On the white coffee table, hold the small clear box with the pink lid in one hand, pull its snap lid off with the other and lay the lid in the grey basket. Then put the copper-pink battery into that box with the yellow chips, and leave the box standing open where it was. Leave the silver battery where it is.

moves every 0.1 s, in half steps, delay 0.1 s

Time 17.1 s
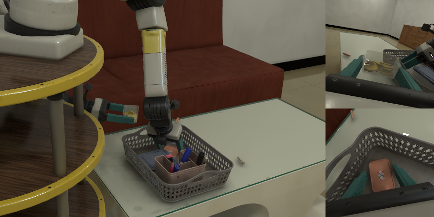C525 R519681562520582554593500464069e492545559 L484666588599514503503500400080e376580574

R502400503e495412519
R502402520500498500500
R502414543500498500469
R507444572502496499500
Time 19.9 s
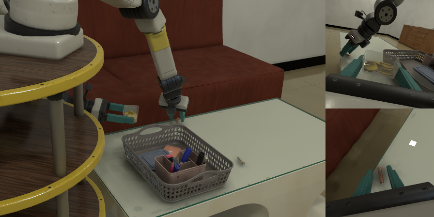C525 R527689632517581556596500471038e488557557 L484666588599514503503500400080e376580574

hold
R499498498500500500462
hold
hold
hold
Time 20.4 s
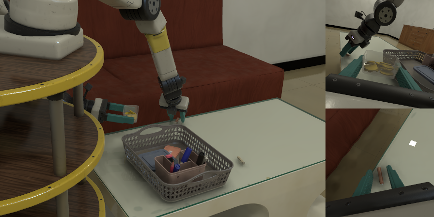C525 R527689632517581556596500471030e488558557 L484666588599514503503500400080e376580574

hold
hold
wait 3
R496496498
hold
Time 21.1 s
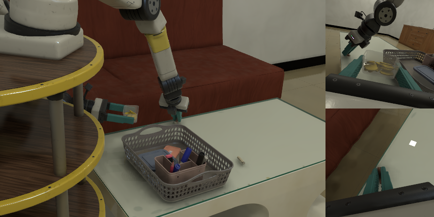C525 R527689632517581556596500471009e488558557 L484666587599514503503500400080e376580574

hold
hold
R496470498
R492444493
R475428480500496500500
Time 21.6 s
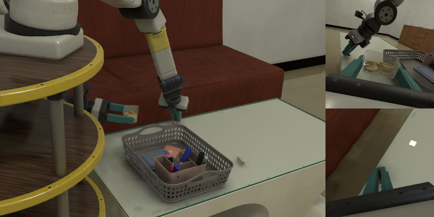C525 R527685631517581557596500471009e487550560 L484666588599514503503500400080e376580574

R458426464500492500500
R447428452500490500500
R440436447500488500500
R438440444500488500500
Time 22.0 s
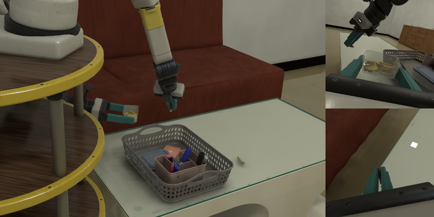C525 R518669623514581558597500477009e480530567 L484666588599514503503500400080e376580574

R436442445498488501500
R435446443498486501500
R431452440500486500500
R426462436500486500500
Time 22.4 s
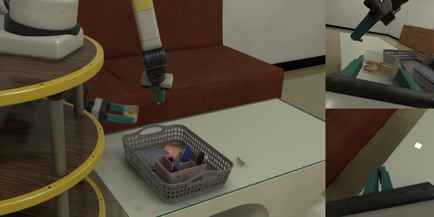C525 R504657611508581558599500486009e473516570 L484666587599514503503500400080e376580574

R424472435500484500500
R425486434501484502500
R428496435501484502500
R439502445500486500500e473514509
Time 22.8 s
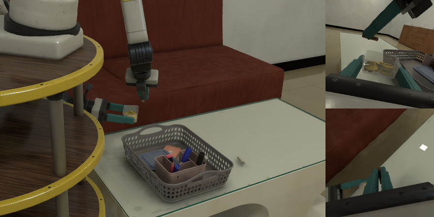C525 R488652596502581559600500497009e466514571 L484666587599514503503500400080e376580574

R456502460500490500500e476514507
R476502479
hold
hold
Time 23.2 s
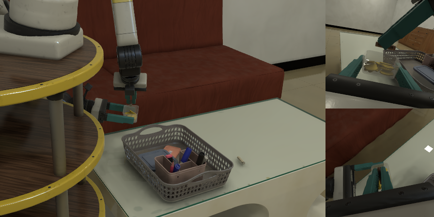C525 R480653589498581559600500503009e463516572 L484666588599514503503500400080e376580574

hold
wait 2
R502500499
hold
hold
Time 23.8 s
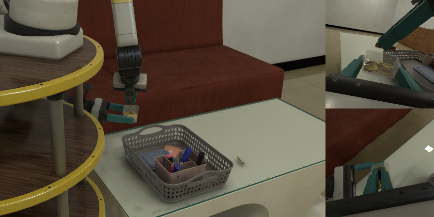C525 R481653590498581559600500503009e463516572 L484666588599514503503500400080e376580574

hold
R499516498
R499536498
R500540500500500500500
R498532501500500500510
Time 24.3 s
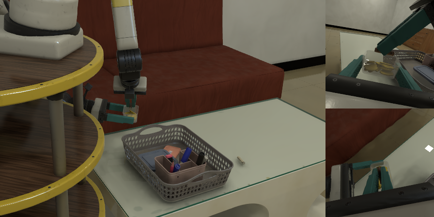C525 R481659589498581559600500503009e464522572 L484666588599514503503500400080e376580574

R497516499500500500508
hold
hold
hold
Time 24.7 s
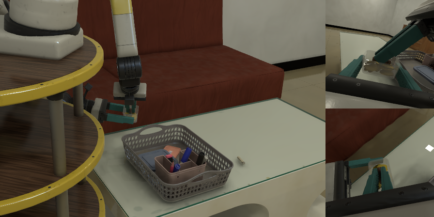C525 R481662590498581559600500503017e464524572 L484666588599514503503500400080e376580574

hold
hold
R499486498
R501474497497500499500
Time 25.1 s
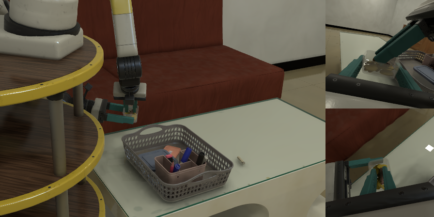C525 R481661590498581559600500503017e464523572 L484666588599514503503500400080e376580574

R501470497
R498474497498500501540
R499484498498500501540
R499496498500500500540
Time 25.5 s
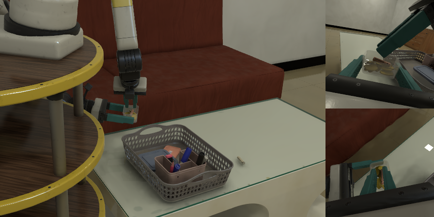C525 R481656589498582558600500503017e464517572 L484666588599514503503500400080e376580574

R500500500500500500540
R500498500500500500540
R500498500500500500525
R499498498
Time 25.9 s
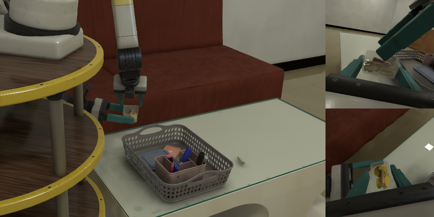C525 R481656589498582557600500503057e464517572 L484666588599514503503500400080e376580574

hold
hold
hold
hold
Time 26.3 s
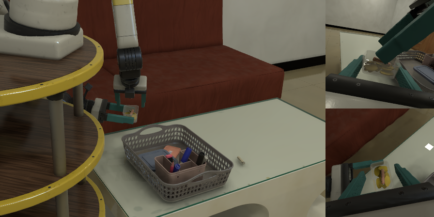C525 R481656589498582557600500503078e464517572 L484666588599514503503500400080e376580574

hold
R499512498
R499526498
R499532498
R499528498
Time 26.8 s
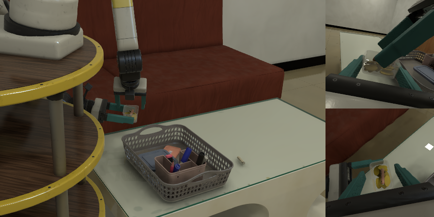C525 R481660589498582557600500503078e464522572 L484666588599514503503500400080e376580574

R501516497
hold
hold
R499498498500500500460
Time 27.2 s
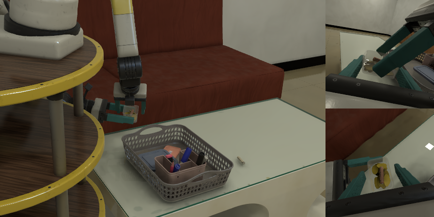C525 R481663589498582557600500503078e464524572 L484666588599514503503500400080e376580574

hold
hold
hold
hold
hold
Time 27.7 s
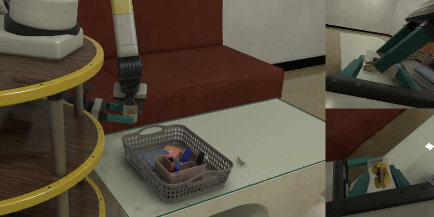C525 R481663589498582557600500503054e464524572 L484666588599514503503500400080e376580574

hold
hold
L499498498500500500530
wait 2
R498498501
hold
L500498500
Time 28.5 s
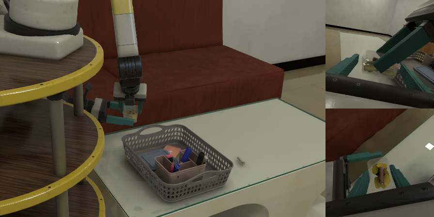C525 R481663589498582557600500503054e464524572 L484666587599514503503500400110e376580574

R513498502 L486496499
R536496507 L461492497
R560494516502502499500e530498492 L435482498499500503500
R575494526500506500500 L418470498500500507500
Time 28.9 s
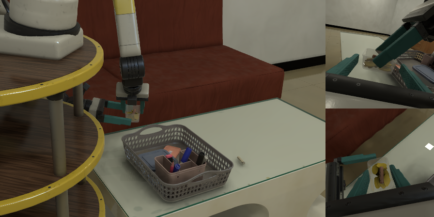C525 R486662591498582557600500503054e468523571 L479665587599514503503500400110e369576576

R586496533500512500500 L418454498501500513500
R591496542500518500500 L428438500500502521500
R595498549499522498500 L443436498500502523500
R594498552499524498500 L459448496499502519500
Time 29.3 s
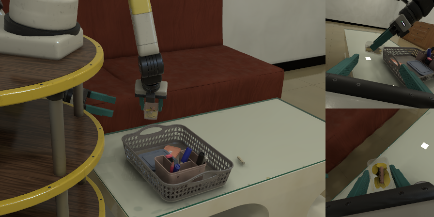C525 R505662599504582557600501492054e478522568 L462655587596526503504500400110e352557585

R596498546502524499500 L475466496500502512500
R600500537502526499500 L490482499
R605502523500530500500
R609504504500530500500 L501498497500500500500
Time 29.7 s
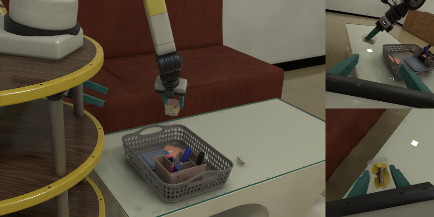C525 R526663609515582555596500474054e488524564 L458649587594534503503500400110e349550586

R606506483499530498500
R600510465501530497500
R597510451502530499500
R593512442500528500500
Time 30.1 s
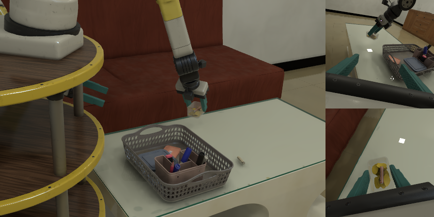C525 R549665605527582550588500452054e498529558 L458649587594534503503500400110e349550586

R589510437500528500500
R588512436500528500500
R587512434499528498500
R587512434501528497500
